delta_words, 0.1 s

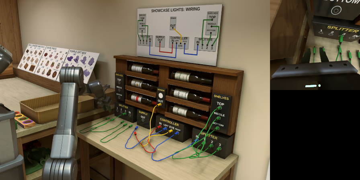R -182 557 1545, 25 85 46, 88 0 -47, 30. Base. Camera 1414, 0 26 97, 100 -1 0

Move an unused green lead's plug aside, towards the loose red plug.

R left 2 down 7 away 1
